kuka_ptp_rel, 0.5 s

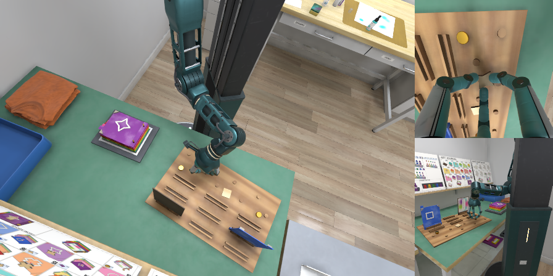R joints -109 6 93 -41 -101 -92, 42 334 51, 1 1 -100, -97 -23 -1, 24, tips 0 -21 151, 17 10 151, -18 11 150. Torso joints 836. Base. Camera 215 558 863, -25 -39 -89, -95 26 15

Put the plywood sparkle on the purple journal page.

PTP_REL {A1 9.87, A2 -8.98, A3 17.59, A4 -1.86, A5 -7.48, A6 -4.14}
GRIP(9.6)
